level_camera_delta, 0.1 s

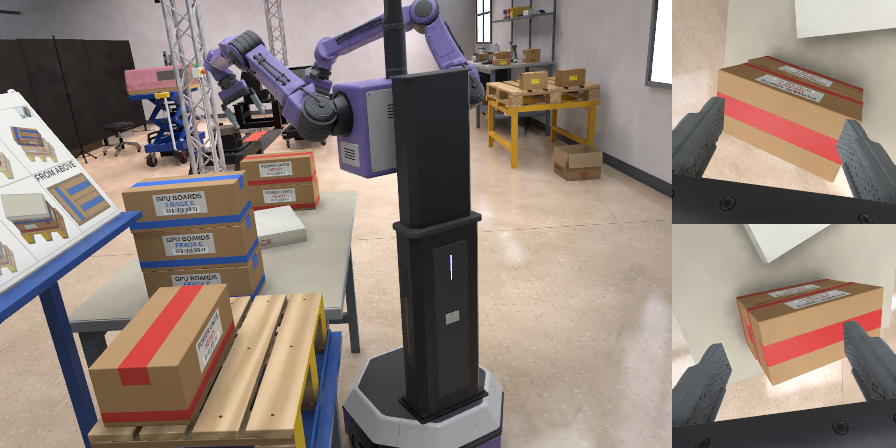R -113 205 1836, -39 92 1, -92 -39 2, 94. L -324 206 1843, 39 92 -1, -92 39 3, 94. Base. Camera 565, -3 32 95, 100 9 0

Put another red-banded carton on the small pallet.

R500500499500500500500 L500499499500500500500 B537500490
